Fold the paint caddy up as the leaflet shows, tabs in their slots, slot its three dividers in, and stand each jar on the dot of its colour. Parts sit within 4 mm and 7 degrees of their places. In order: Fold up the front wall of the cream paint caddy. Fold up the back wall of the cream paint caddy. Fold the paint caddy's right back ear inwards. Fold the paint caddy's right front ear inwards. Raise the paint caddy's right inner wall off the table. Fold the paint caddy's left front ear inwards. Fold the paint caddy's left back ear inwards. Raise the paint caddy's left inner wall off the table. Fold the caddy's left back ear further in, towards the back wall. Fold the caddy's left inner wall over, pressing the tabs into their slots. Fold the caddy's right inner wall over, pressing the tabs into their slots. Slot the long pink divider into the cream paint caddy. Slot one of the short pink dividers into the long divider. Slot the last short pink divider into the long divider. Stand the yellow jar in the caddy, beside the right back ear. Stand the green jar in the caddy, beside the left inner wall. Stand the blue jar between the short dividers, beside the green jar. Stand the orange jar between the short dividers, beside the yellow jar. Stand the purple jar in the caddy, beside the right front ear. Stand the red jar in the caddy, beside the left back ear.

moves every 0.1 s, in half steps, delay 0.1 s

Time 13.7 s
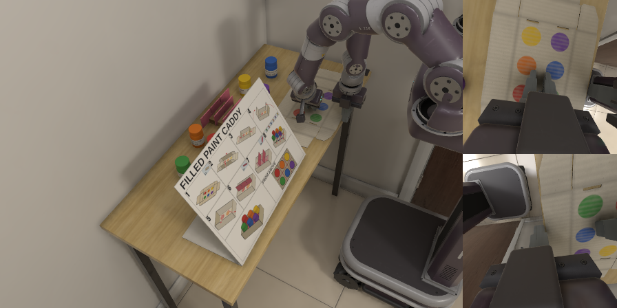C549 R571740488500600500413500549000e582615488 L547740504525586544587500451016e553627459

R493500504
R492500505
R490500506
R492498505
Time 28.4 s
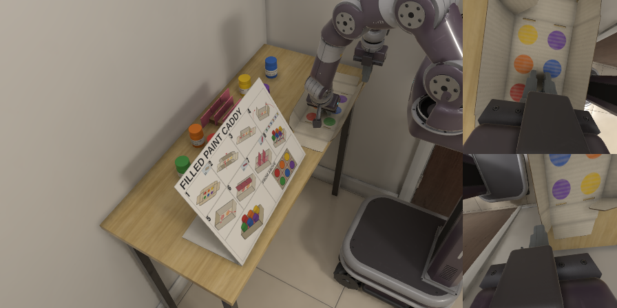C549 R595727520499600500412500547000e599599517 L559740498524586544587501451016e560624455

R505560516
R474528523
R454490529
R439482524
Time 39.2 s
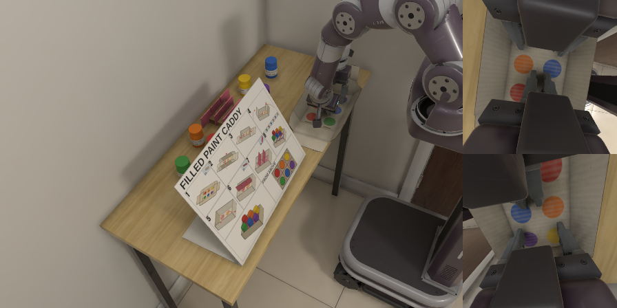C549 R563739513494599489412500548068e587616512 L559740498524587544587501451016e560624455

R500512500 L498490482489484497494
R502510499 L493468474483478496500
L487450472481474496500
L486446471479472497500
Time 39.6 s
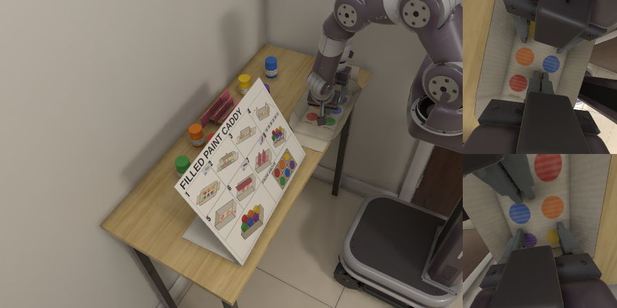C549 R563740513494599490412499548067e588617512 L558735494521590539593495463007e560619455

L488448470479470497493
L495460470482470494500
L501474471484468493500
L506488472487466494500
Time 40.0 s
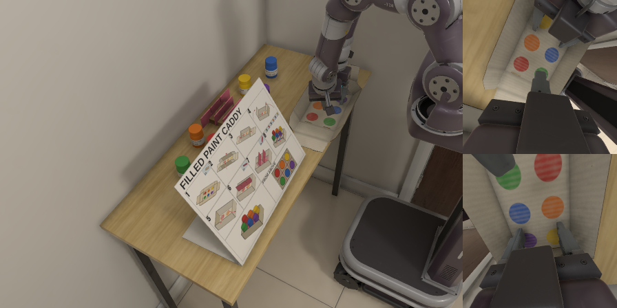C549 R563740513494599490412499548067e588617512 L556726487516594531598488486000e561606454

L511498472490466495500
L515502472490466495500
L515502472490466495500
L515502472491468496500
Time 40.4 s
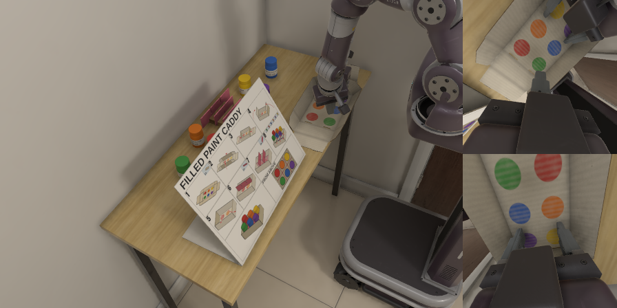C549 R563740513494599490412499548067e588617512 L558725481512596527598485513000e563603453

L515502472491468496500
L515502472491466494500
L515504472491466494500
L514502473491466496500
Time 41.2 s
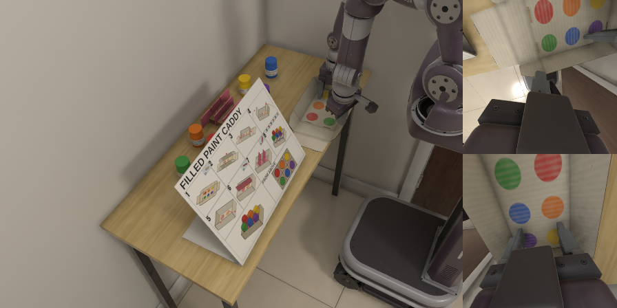C549 R563740513494599490412499548067e588617512 L564726469506598518577484562000e568601449

L514502473491466496500
L515502472490466495500
L516502473492468495500
L512502478493474497500
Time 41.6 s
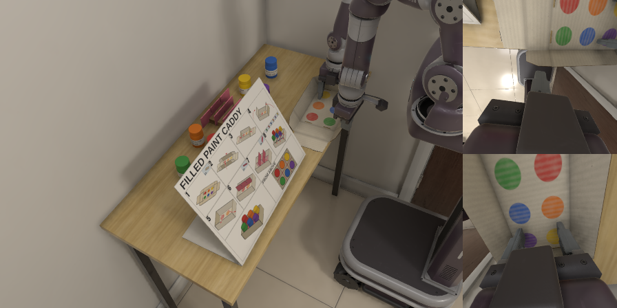C549 R563740513494599490412499548067e588617512 L568726462506599513556486582000e571600448

L510500482493480497500
L505500490
L501500497499496498500
hold
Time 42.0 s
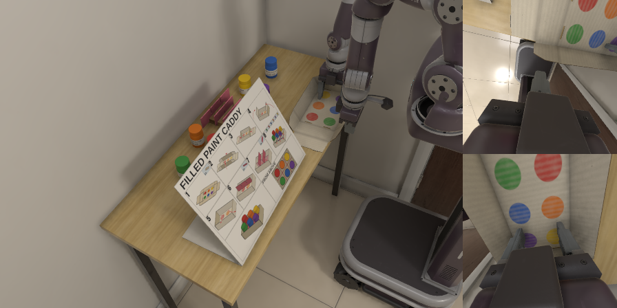C549 R563740513494599490412499548067e588617512 L569727460506599510548488587000e571600447

hold
hold
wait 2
R502512499 L499526498
R502514499 L493552497501502502500
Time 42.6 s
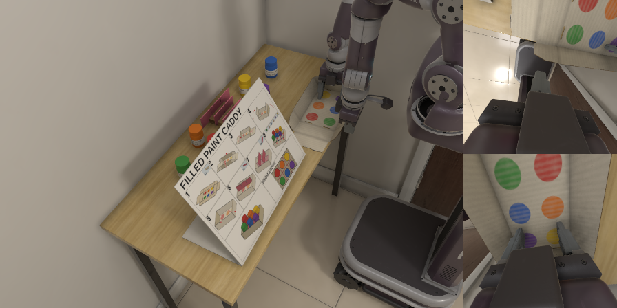C549 R563740513494599490412499548067e588617512 L569727460506599510547488587000e571600448

R502516499 L483556499e481554507
Re495516503 L471542506501502502500e470542512
L454514517e461514510
L446488527
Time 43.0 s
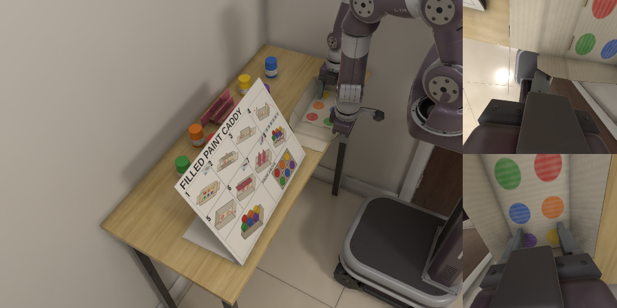C549 R563740513494599490412499548067e587617512 L564738460506599511548488587000e567611449

L451486542500500500500
L465496557
L480498569
L493498573
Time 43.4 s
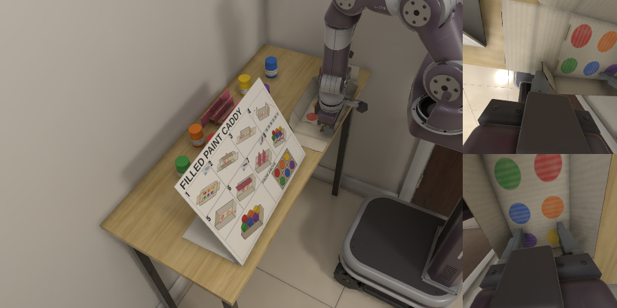C549 R563740513494599490412499548067e587617512 L555736470506599511549488587000e558609456

L507498568
L517498565
L525498551
L527494535
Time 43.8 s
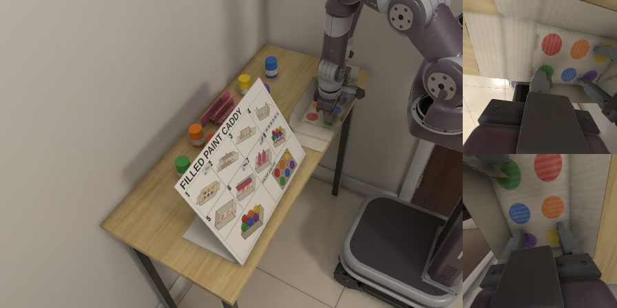C549 R563740513494599490412499548067e587617512 L558736485505599510549488587000e562610470

L509474518
L484454508
L461458501
L447470498499500498500
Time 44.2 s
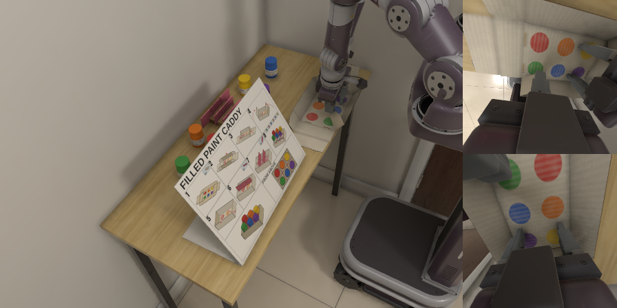C549 R563740513494599490412499548067e587617512 L557729487505599511549488587000e562605471

L435480498
L417488500
L401496500
L394500500
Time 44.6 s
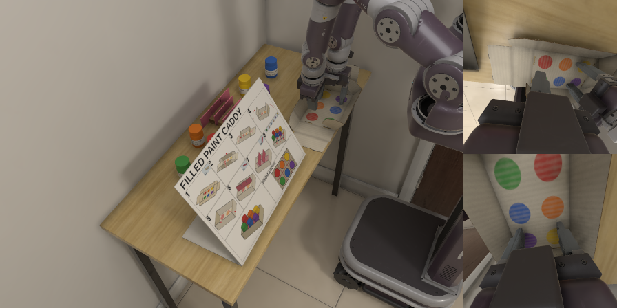C549 R563740513494599490412499548067e587617512 L542726488506599511548487587000e555602465

L397506501
L416528498
L440550495
L475556487
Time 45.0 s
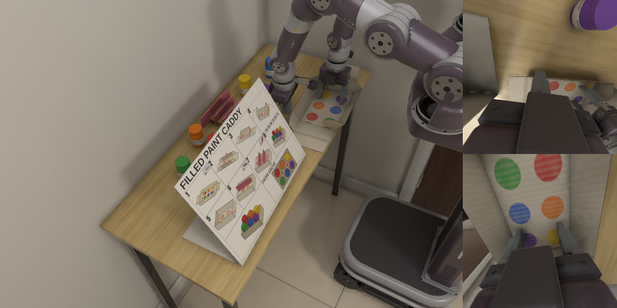C549 R563740513494599490412499548067e587617512 L522730487507599511548488587000e545610460

L509546480
L537516472
L554490469
L564488481
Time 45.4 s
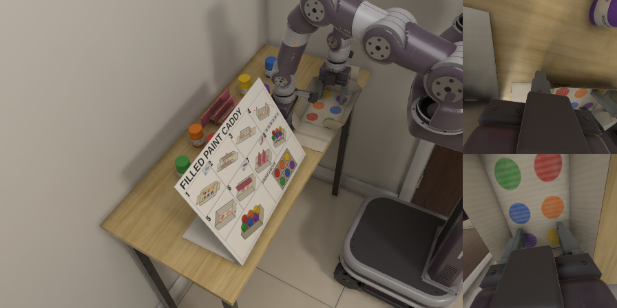C549 R563740513494599490412499548067e587617512 L525736482506599511548487587000e542616459

L568496500
L568500519
L564502531
L554502542
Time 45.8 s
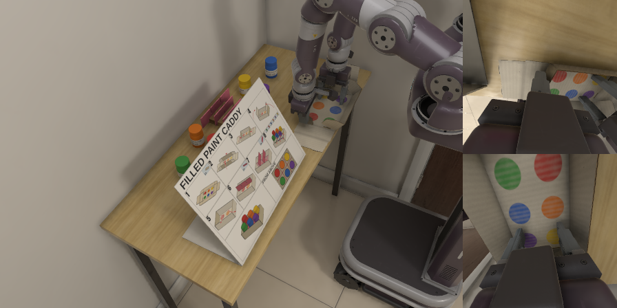C549 R563740513494599490412499548067e587617512 L540736484505599511548488587000e550611465

L542500549
L526500550
L513494539
L508476516
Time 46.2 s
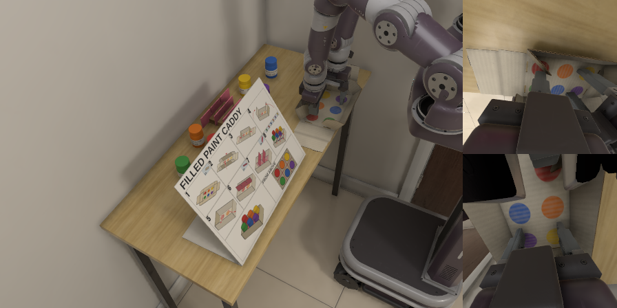C549 R563740513494599490412499548067e587617512 L547736493505599510548488587000e555612470

L507458489
L505454459496500498500
L501462433491502496500
L495480413488502496500
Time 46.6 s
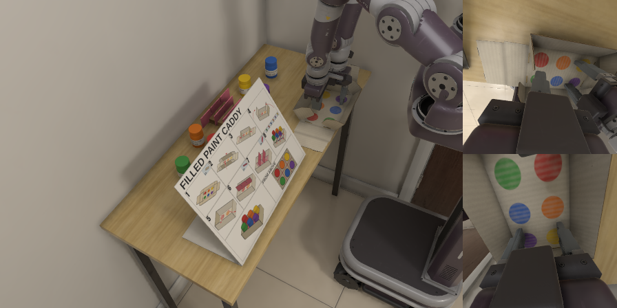C549 R563740513494599490412499548067e587617512 L548727488506599509549489587000e557604468

L491494402487500494500
L489500399484500493500
L490504398482500494500
L491510399483500496500
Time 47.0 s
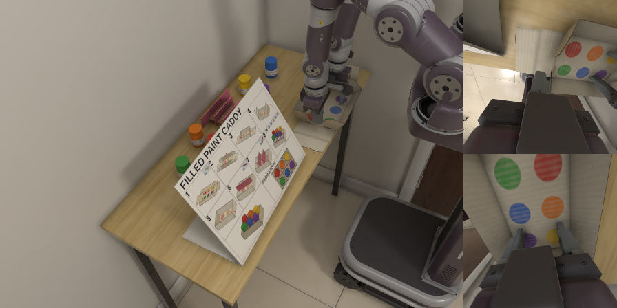C549 R563740513494599490412499548067e587617512 L546725468510599499549495587000e551600460

L489518408488500500500
L490544435497500507500
L490564466505500516500
L493564485509502518500
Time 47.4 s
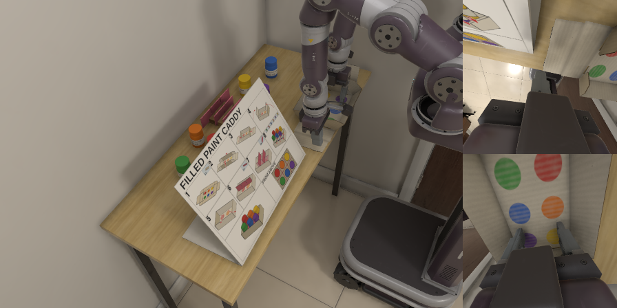C549 R563740513494599490412499548067e587617512 L543732452508600495549501587000e543603453

L502552496508502514500
L500534500505500508500
L500516500
L500510500
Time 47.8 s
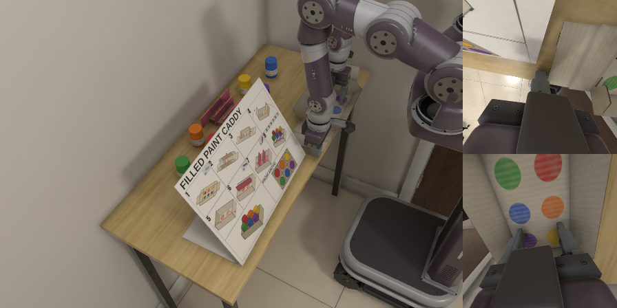C549 R563740513494599490412499548067e587617512 L543742451500600500549500587000e539614454

L501508502
hold
hold
hold
hold
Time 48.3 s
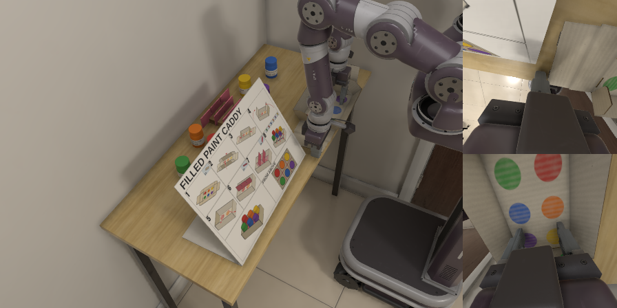C549 R563740513494599490412499548067e587617512 L543742451500600500549500587000e539614454

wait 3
L503504508500498500500
L507502515
L508502516
L507500512
L505498508
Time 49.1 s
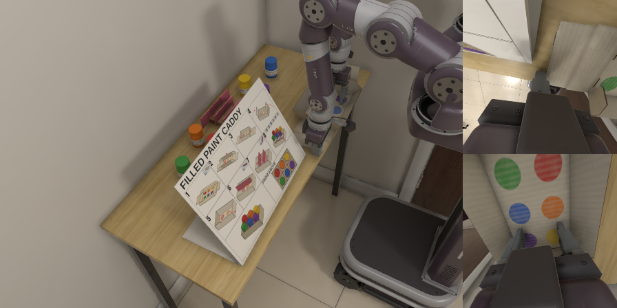C549 R563740513494599490412499548067e587617512 L544742452500600500548501588000e541614456

L504496507
L503490508502500499500
L504486510
L504482510
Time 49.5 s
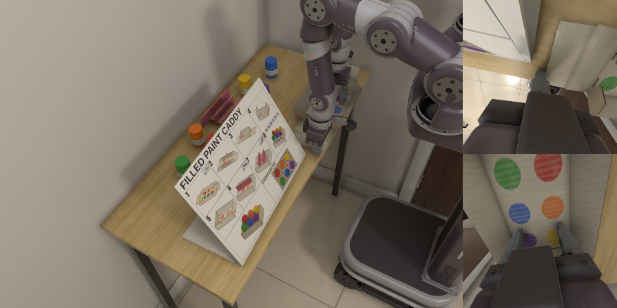C549 R563740514494599491412499548068e587617512 L544741452500600499548501588000e541613456

L505480511
L506478513
L507480515
L508482516
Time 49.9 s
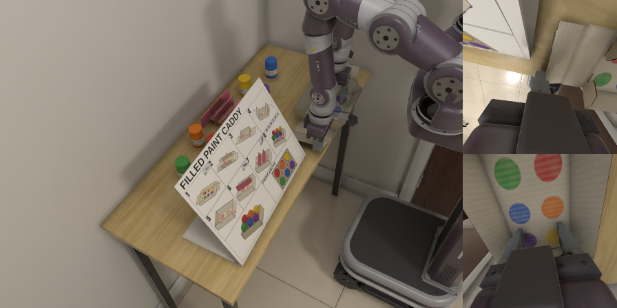C549 R563740514494599491412499548068e587617512 L545737453500600499548501588000e543609456

L508484516
L500490504
L493500488
L487514480
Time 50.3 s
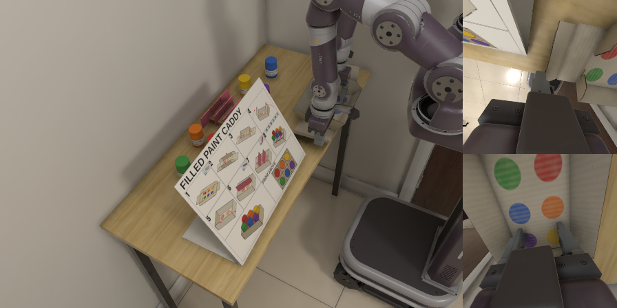C549 R563740514494599490412499548068e587617512 L546733455500600499548501588000e545606457

L488526481
L495534492
L500534500
L505522508
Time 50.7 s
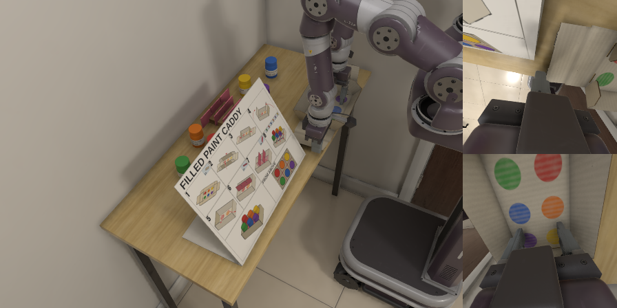C549 R563740514494599490412499548068e587617512 L543738452500600500548500588000e541611454

L508508514
L507496512
L506490510
L507484512
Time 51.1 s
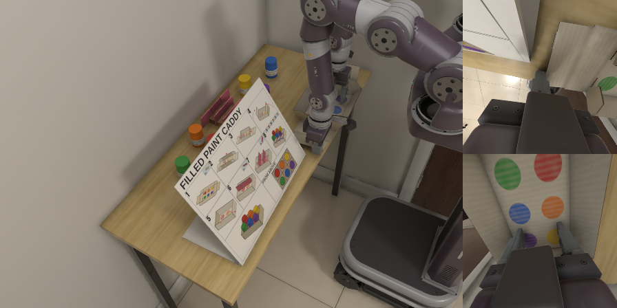C549 R563740514494599491412499547068e587617512 L544741453500600500547500588000e541613456

L508480514
L511476517
L510474520
L509472525
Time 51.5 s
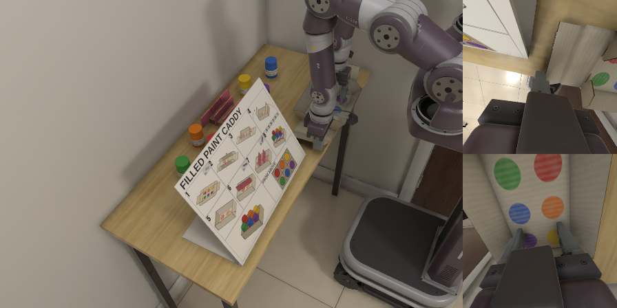C549 R563740514494599491412499547068e587617512 L545736455500600499547501588000e544609457

L505468530
L499464536
L495466541
L495468548
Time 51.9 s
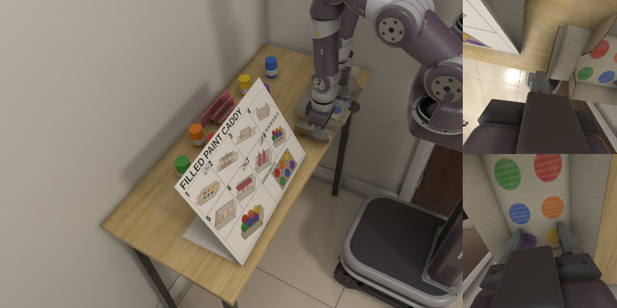C549 R563740514494599490412499547068e587617512 L546730460500600500548500588000e549602459

L493472554
L494476558
L498482560
L512488556
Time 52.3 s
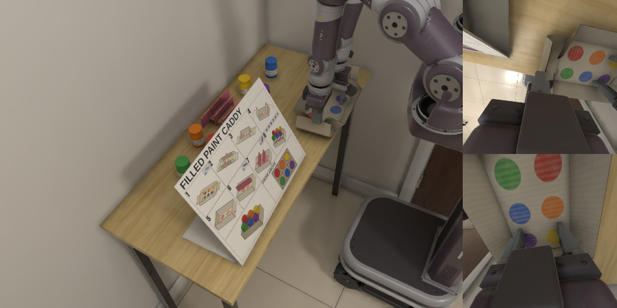C549 R563740514494599490412499547068e587617512 L545724471500600500548500588000e555597462

L523494552
L525496548
L525498543
L522498538
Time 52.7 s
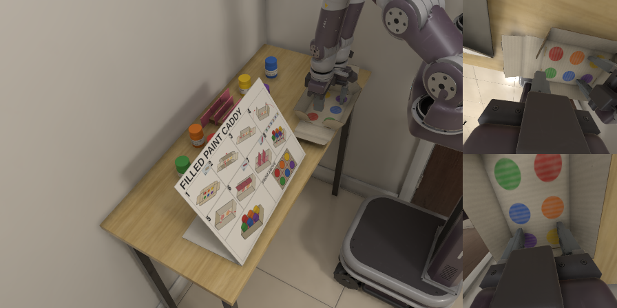C549 R563740514494599490412499547068e587617512 L549722483500600499548501588000e561597467

L515496528
L498498489
R502512499499500498503 L482502448
R504494502501500497500 L471506419
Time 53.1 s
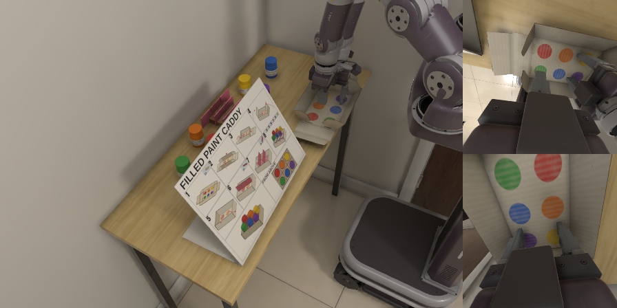C549 R563740514494599490412499547068e587617512 L551721487499600499548501588000e564597469

R505472508504500495507 L471512408
R506448513508500495500 L476516413
R510436513510500494500 L483518423
R513438518508500495513 L486522433
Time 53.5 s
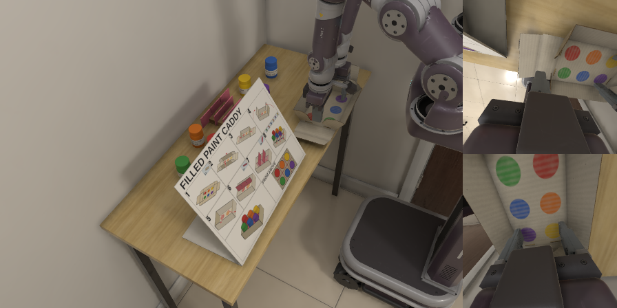C549 R564734516497600494412500547075e586611512 L545724469500600500548500588000e554597460

R522452538507500496500 L489532441
R529470550504500495506 L492538453
R525494543 L495536473
R518510529 L500528488
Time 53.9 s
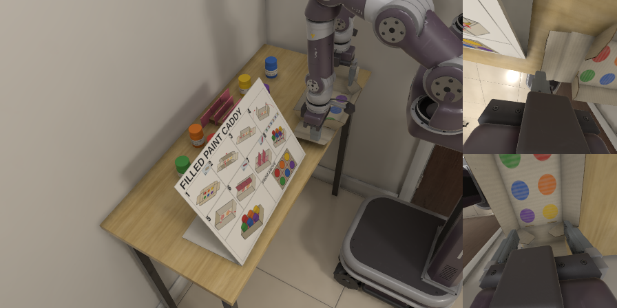C549 R568724523500600498412501547094e590601515 L543731456500600500548500588000e545603455

R510516513 L504514495
R504514502 L503504498
R503510498
R502512496502500499495
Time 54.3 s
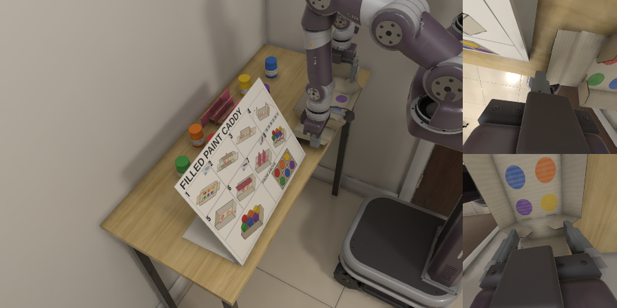C549 R570726527500600499412500547094e590603518 L543734455500600500548500588000e543607455

R501514497
R501514497498500497500
R501512497
hold
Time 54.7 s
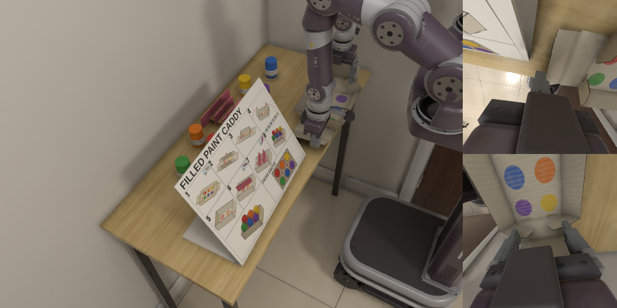C549 R570726527499600500412499548088e590603517 L543735455500600500548500588000e543607455

hold
R502512496
hold
hold
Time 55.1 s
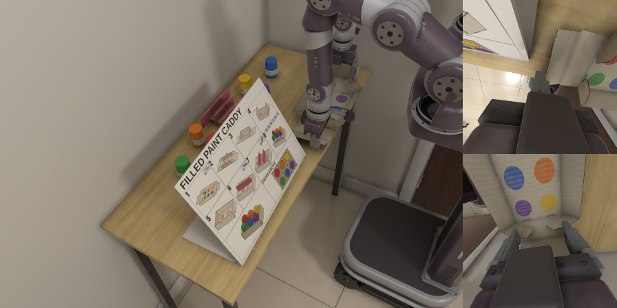C549 R570726527499600500412499548088e590603517 L543735455500600500548500588000e543607455

R502514496497498495493
R501514494497498495486
R500516493
R500514493498500497493
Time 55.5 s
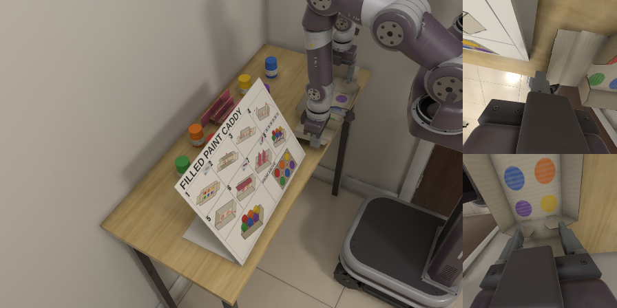C549 R570727526499600500412499548073e590604517 L543735455500600500548500588000e543607455

R500516493
R500516493498498497493
R500516493
R500516493498500497493
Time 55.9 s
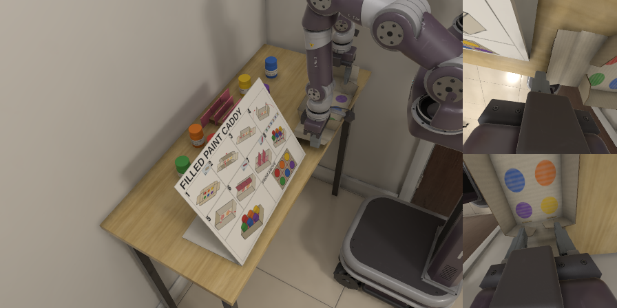C549 R569727526499600500412499548057e589605517 L543735455500600500548500588000e543607455

R501518494
R502516496497498499494
hold
R502514499499500498500
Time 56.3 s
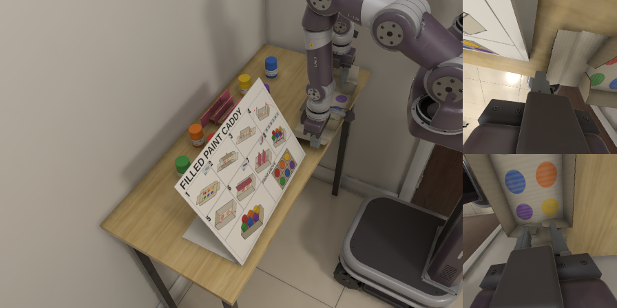C549 R569728525500600500412500547041e589605516 L543735455500600500548500588000e543607455

hold
hold
hold
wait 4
R502510499 L514488519
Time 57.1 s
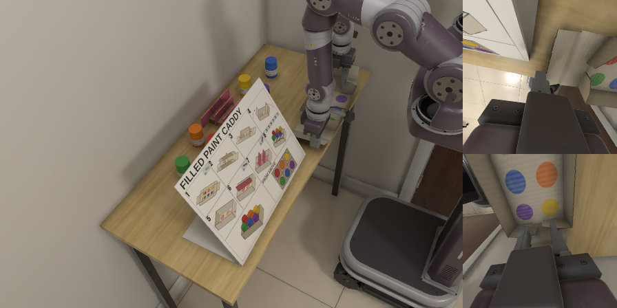C549 R569729525500600500412500547041e589606516 L543735455500600500548500588000e543607455

L527476540500498500500
R502510499 L531464549
L530456547
L527458547
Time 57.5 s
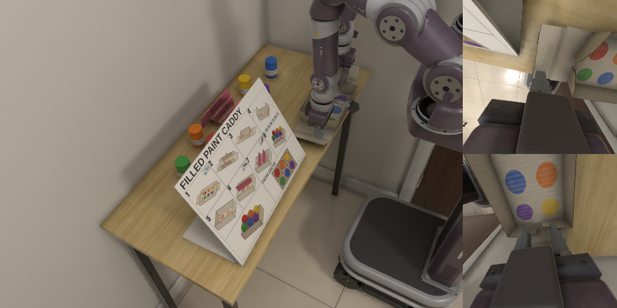C549 R569728525500600499412501547041e589606516 L547730462500600500547500588000e550603459

L524468546500500500512
L521478541
L518484536500500500522
L515492531
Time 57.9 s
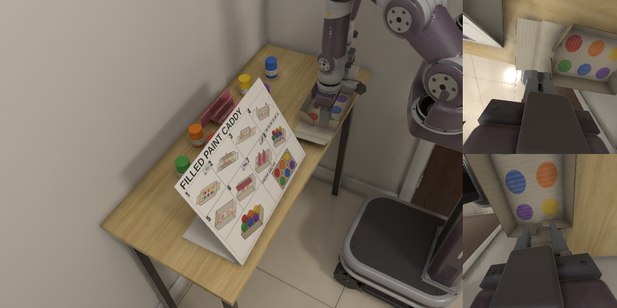C549 R569728525500600499412501547042e589606516 L552723471500600500547500588012e559596464

L514500527500500500512
L512508523
L512516519500500500509
L511522517
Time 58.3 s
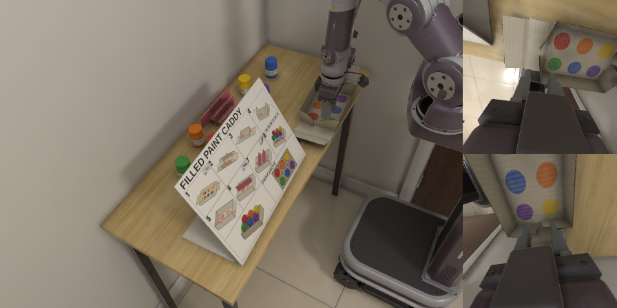C549 R569728525500600499412501547042e589606516 L555723477500600500547500588036e563597467

L507526515
L506526510
L505522508500500500495
L504520507
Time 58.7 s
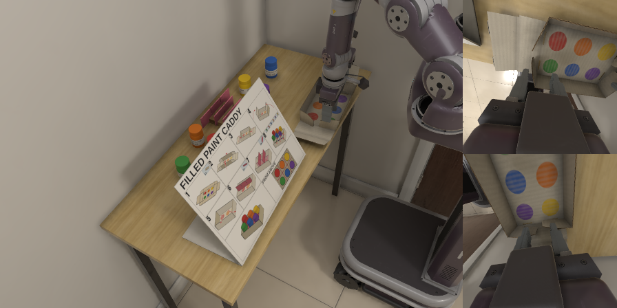C549 R569728525500600499412501547042e589605516 L557728480500600500547500588045e563602470

L503520505500500500491
L501518502
L499516498501500502492
L500512496
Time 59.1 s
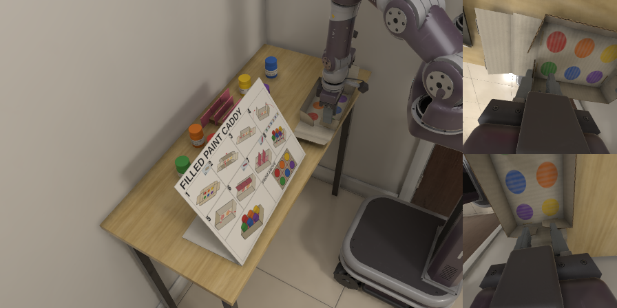C549 R569728525500600499412501547042e589605516 L557733481500600500547500588023e563607473

L499506494500500500493
L497504495
L497502495
hold
